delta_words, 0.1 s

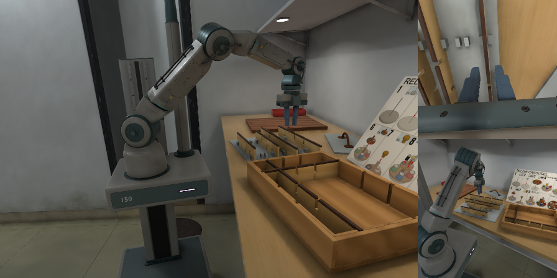R 325 220 956, 0 100 0, 99 0 14, 21. Base. Camera 313, -2 27 96, 100 6 0

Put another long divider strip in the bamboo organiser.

R left 2 down 13 away 5 tipaway 0 B500500500
